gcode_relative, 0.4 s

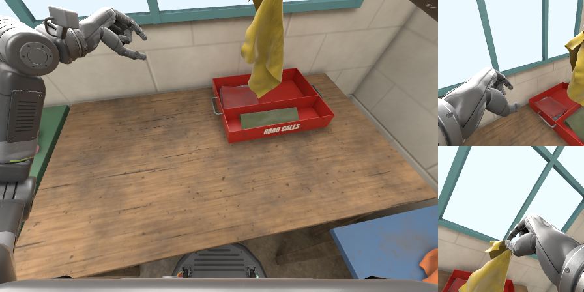R 607 -113 1287, 65 19 -73, 75 0 66, 0, tips 16 42 123, 17 55 124, 7 45 63, -10 43 56, -22 42 51. L 554 195 1147, 42 -57 -71, -87 -1 -50, 21, tips 15 -21 125, 16 -72 125, 6 -43 74, -10 -40 66, -22 -39 60. Base. Head 0 52. Camera 88 0 1370, 58 0 -81, 0 -100 0

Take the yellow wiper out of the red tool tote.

T1 G91 G1 X-27.7 Y47.1 Z0.0 A0.5 B0.0 C0.5 S0.0
T2 G91 G1 X0.1 Y0.4 Z-0.1 A0.0 B0.0 C0.0 S21.2
